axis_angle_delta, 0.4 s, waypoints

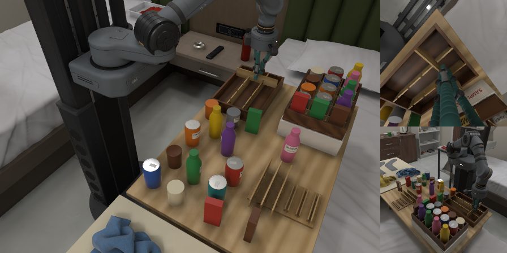R 403 444 860, 0 1 -100, 0 100 1, 9. Base. Camera 719 -603 1562, -38 62 -69, 85 53 0

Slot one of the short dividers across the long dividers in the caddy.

position: 0.0 0.1 -2.3; rotation: 0.80 -0.54 0.27 0.2; gripper: 0.0
base: 0.0 0.0 0.0
